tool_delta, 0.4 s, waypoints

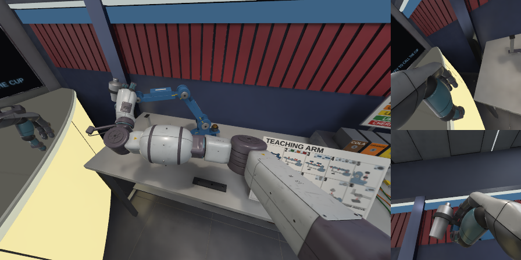R -316 250 571, -35 16 92, 39 -87 30, 25, tips 19 34 153, 30 78 154, 6 81 154. L -617 369 388, 0 100 0, 46 0 -89, 58, tips 21 -19 153, 30 -97 155, 5 -98 154. Base. Head 3 39. Camera 1484, 0 63 78, 100 0 0

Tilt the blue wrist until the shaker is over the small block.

R497511497499505528485t509532489i500483494m501489496 L500500500500500500499t500500500i500499500m500500500 B500500500
